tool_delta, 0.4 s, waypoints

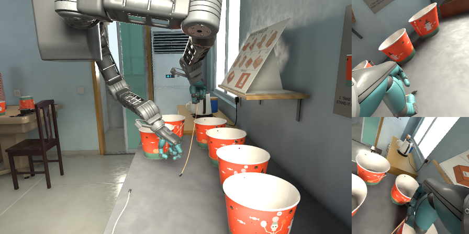R 92 184 1090, 1 100 1, 43 -1 90, 0, tips 18 38 105, 19 55 107, 7 45 63, -10 43 56. L -31 380 908, 0 100 0, -92 0 38, 12, tips 17 -28 106, 17 -66 107, 7 -43 74, -10 -40 66. Base. Camera 453, -1 21 98, 100 2 0

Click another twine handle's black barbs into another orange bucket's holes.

R500500500t502516491i504482486m500500500r500500500 L467489536500499503501i500500500m500500500r500499499 B500500500
